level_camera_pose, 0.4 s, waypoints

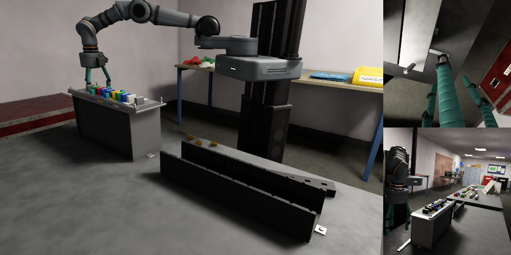R -436 285 1122, 2 100 1, -91 2 -42, 90. Base. Camera 408, 1 36 93, 100 -2 0
R391571530502600501409502458090 B500500500

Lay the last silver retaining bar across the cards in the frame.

R391587530501600500409501458090
